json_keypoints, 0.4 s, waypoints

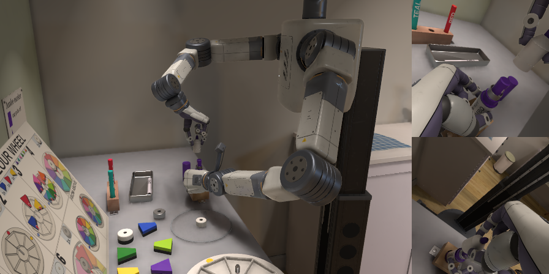R 414 -11 199, 0 0 -100, -94 -33 0, 10, tips 17 30 124, 16 64 125, 7 45 63, -10 43 56, -22 42 51. L 407 10 76, -13 -89 -44, -99 15 0, 12, tips 15 -29 124, 15 -67 125, 7 -45 63, -10 -43 56, -22 -42 51. Camera 386 1118 568, 0 -95 -30, -100 0 0
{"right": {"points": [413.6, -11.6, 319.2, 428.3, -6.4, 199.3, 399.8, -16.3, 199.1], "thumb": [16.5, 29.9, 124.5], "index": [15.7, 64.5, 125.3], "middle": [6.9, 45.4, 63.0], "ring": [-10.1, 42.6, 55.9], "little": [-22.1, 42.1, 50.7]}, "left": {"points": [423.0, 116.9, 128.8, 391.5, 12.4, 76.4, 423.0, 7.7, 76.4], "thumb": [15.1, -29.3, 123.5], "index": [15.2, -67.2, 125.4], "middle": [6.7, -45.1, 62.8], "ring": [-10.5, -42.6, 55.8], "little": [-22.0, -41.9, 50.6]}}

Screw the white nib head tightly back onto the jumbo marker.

{"right": {"points": [408.1, 4.1, 306.2, 417.3, 8.5, 186.2, 399.1, 0.1, 186.2], "thumb": [18.5, 47.0, 119.4], "index": [17.4, 47.9, 120.2], "middle": [6.9, 44.6, 63.5], "ring": [-10.6, 42.1, 56.2], "little": [-21.6, 41.7, 50.8]}, "left": {"points": [422.8, 117.0, 129.0, 397.1, 11.6, 76.7, 416.9, 8.7, 76.7], "thumb": [20.1, -68.6, 104.7], "index": [23.4, -23.5, 102.3], "middle": [6.7, -44.5, 62.8], "ring": [-10.7, -42.8, 55.5], "little": [-21.6, -41.9, 50.5]}}
